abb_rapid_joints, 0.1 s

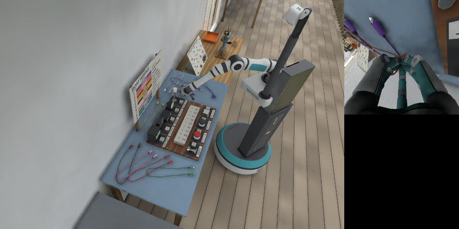R joints -68 72 60 -52 64 51, 478 554 847, 64 -30 -71, 60 77 22, 7, tips 0 -12 145, 9 -4 145, 5 8 145, -5 11 146, -11 -6 146. Torso joints 725. Base. Camera -714 1430 2196, 55 -35 -76, -49 -87 4
MoveAbsJ [-67.6,71.7,59.7,-51.8,63.5,51.4], vmax, fine, tool0;
g_MoveTo 6.7;
Set_thumb [0.0,-11.7,145.2];
Set_index [9.5,-3.5,144.8];
Set_middle [5.2,8.3,144.5];
Set_ring [-5.2,11.5,146.1];
Set_little [-11.3,-6.1,145.8];
Set_torso [725.2];
Set_base [0.0,0.0,0.0];

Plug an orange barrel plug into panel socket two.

MoveAbsJ [-67.6,71.7,59.6,-51.8,63.6,51.3], vmax, fine, tool0;
g_MoveTo 0.0;
Set_thumb [0.0,-9.4,143.5];
Set_index [4.2,-1.4,142.1];
Set_middle [3.3,3.6,141.6];
Set_ring [-2.5,3.9,142.0];
Set_little [-5.9,-2.0,141.7];
